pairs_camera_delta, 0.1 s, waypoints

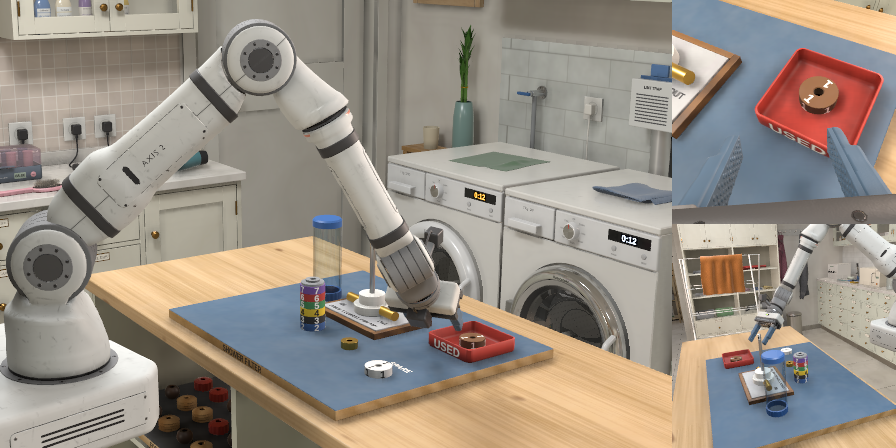R 166 159 1759, 28 45 85, 93 11 -36, 64. Camera 683, 1 -97 -25

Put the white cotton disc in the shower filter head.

position x=-70 y=+15 z=-58 rotation rx=-0.1 ry=-1.7 rz=-0.6
